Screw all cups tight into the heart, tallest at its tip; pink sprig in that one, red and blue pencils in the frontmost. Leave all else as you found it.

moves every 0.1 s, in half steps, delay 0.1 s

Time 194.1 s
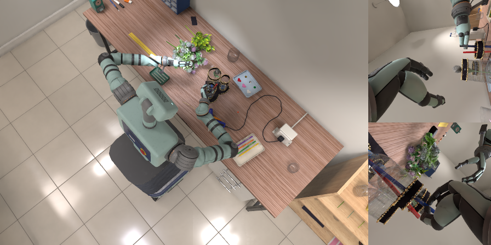C571 R554888451575509565435495576000t515529590i516546591m505538554e573868343 L513872484587537532451566557050t513492605i518430606m503429606e394851475

Rt500493501i499509500m500499504
Rt499495501m500499506
Ri499506501m500499506
Rm500500504
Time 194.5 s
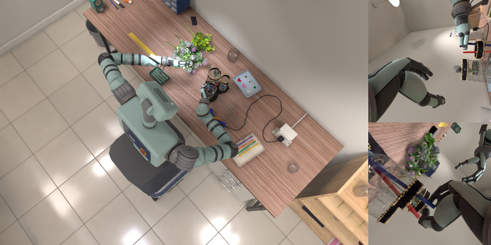C571 R554888451575509565435495576009t515523590i515554591m505537558e573868343 L513872484587537532451566557050t513492605i518430606m503429606e394851475

hold
R493494492m500500501
R485490485m500500501
R477486476e504496493
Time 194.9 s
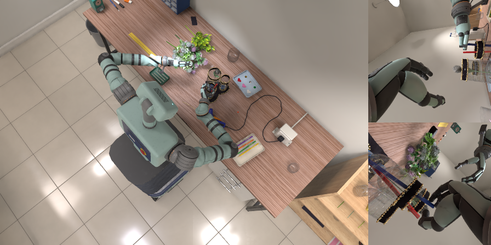C571 R553888451575509565435495576011t514523591i515557592m505537561e573868343 L513872484587537532451566557050t513492605i518430606m503429606e394851475

R467478468
R454460459
R452446451497500501500
R482454454483502506500
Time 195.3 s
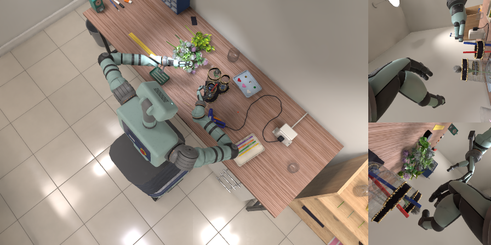C571 R546883444575510565435495576012t514522591i515557592m505537562e573868341 L513872484587537532451566557050t513492605i518430606m503429606e394851475

R521468459468504512500
R550482464455498519500e552404476
R566488463451488526500e556368460
R559468455462476532500e548352430
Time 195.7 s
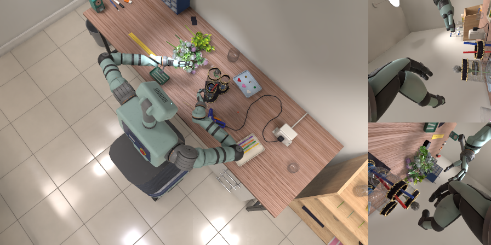C571 R548877435573530561435507575012t514522591i515557592m505537562e580857337 L513872484587537532451566557050t513492605i518430606m503429606e394851475

R541444447478466536500e528352413
R522442455491470529500e510384423
R512452470500480521500e499422452
R505472487501490510500
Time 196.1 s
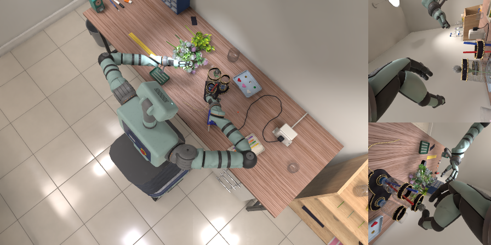C571 R557868425548557567418503557012t514522591i515557592m505537562e586824318 L513872484587537532451566557050t513492605i518430606m503429606e394851475

R502490497
hold
hold
hold
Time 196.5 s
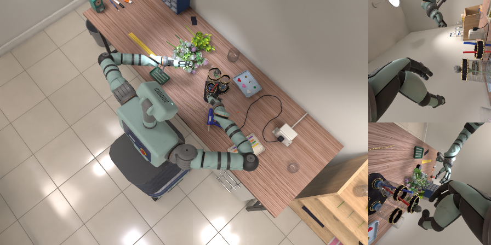C571 R557866425545558568416500555012t514522591i515557592m505537562e586823318 L513872484587537532450566557050t513492605i518430606m503429606e394851475

hold
R499496497
hold
hold
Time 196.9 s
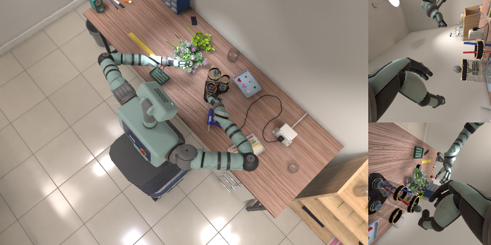C571 R557866424545558568416500555012t514522591i515557592m505537562e586822318 L513872484587537532451566557050t513492605i518430606m503429606e394851475

hold
hold
hold
hold
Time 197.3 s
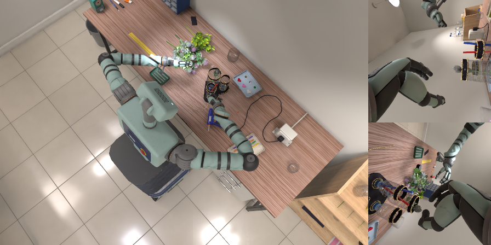C571 R558866424545558568416500555012t514522591i515557592m505537562e586822318 L513872484587537532451566557050t513492605i518430606m503429606e394851475

hold
hold
hold
hold
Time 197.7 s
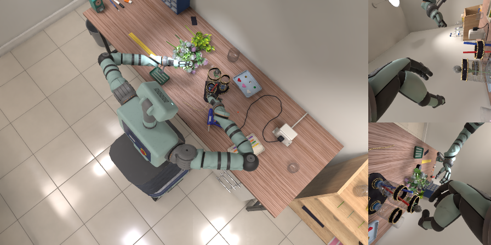C571 R558866424545558568416500555012t514522591i515557592m505537562e586822318 L513872484587537532451566557050t513492605i518430606m503429606e394851475

done
